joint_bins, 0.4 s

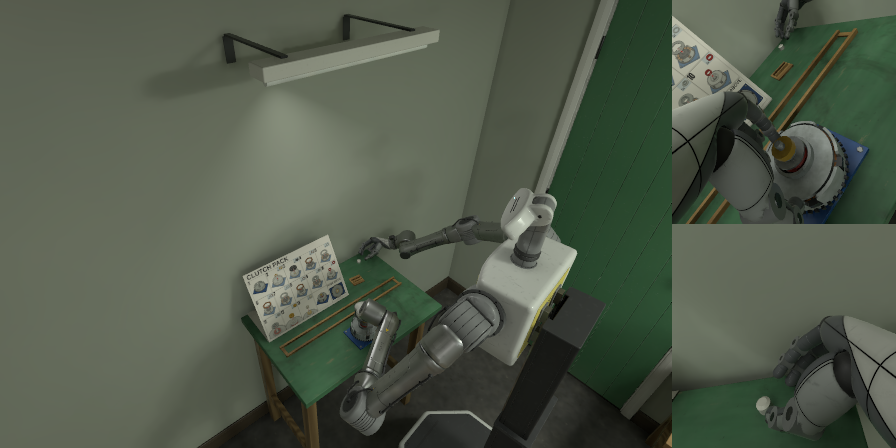R joints 48 35 -80 50 69 8 75, 814 -233 32, 26 76 -60, 94 -33 -2, 32, tips 15 27 134, 26 75 135, 7 75 135, -11 44 71. L joints 19 42 -55 124 17 -64 38, 495 123 88, 0 -1 -100, -84 55 0, 43, tips 13 -12 129, 15 -96 130, 7 -47 80, -11 -43 71. Torso joints 902. Camera -149 935 1377, 56 -56 -61, -71 -70 -1

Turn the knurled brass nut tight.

128 128 127 128 128 128 128 79 128 128 128 128 128 128 128 128 128 128 128 128 123 126 126 134 120 123 131 98 128 128 128 129 131 128 128 128 128 128 128 128 128
